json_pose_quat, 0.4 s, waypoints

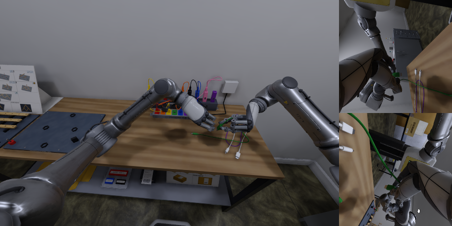R 501 -193 168, 3 94 -33, -100 2 -1, 3, tips 16 38 134, 17 64 136, 7 49 68, -11 46 60. L 509 -139 165, 18 -75 -64, 91 37 -17, 15, tips 16 -29 122, 18 -73 124, 7 -47 80, -11 -44 71. Base. Head 4 42. Camera 139 5 556, 74 6 -68, 7 -100 0
{"right": {"position": [0.501, -0.193, 0.168], "rotation": [0.417, -0.572, 0.582, 0.400], "gripper": 0.003, "thumb": [0.016, 0.038, 0.134], "index": [0.017, 0.064, 0.136], "middle": [0.007, 0.049, 0.068], "ring": [-0.011, 0.046, 0.060]}, "left": {"position": [0.509, -0.139, 0.165], "rotation": [0.300, 0.477, 0.771, -0.298], "gripper": 0.015, "thumb": [0.016, -0.029, 0.122], "index": [0.018, -0.073, 0.124], "middle": [0.007, -0.047, 0.080], "ring": [-0.011, -0.044, 0.071]}, "base": [0.000, 0.000, 0.000], "head": [0.074, 0.737]}

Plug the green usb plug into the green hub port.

{"right": {"position": [0.501, -0.226, 0.178], "rotation": [0.450, -0.518, 0.630, 0.362], "gripper": 0.000, "thumb": [0.021, 0.072, 0.117], "index": [0.025, 0.026, 0.116], "middle": [0.007, 0.048, 0.068]}, "left": {"position": [0.512, -0.127, 0.166], "rotation": [0.245, 0.374, 0.861, -0.244], "thumb": [0.016, -0.028, 0.123], "ring": [-0.011, -0.043, 0.071]}, "head": [0.073, 0.737]}
